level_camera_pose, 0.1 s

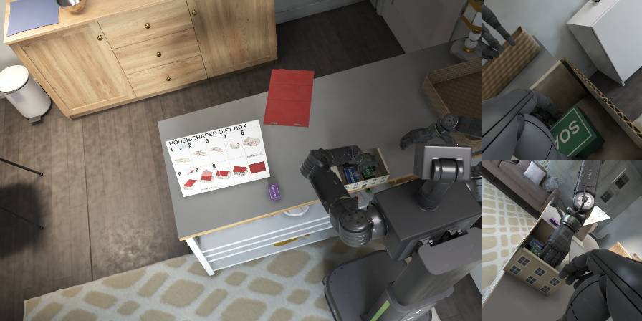R 550 1636 970, -21 98 0, -98 -21 -3, 63, tips 12 2 104, 18 77 105, 3 77 105, -11 77 103, -24 78 91. L 372 1736 926, 1 100 0, -97 1 -23, 46, tips 12 -10 105, 17 -68 105, 4 -69 105, -10 -68 102, -23 -65 92. Base. Camera 2518, -10 86 50, 99 12 0
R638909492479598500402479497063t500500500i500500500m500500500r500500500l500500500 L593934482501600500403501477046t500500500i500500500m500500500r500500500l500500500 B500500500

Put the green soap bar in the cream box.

R637909492479598500402479497063t500501500 L593939481500600500403500477031t500487498i500507499m500503499r500502500
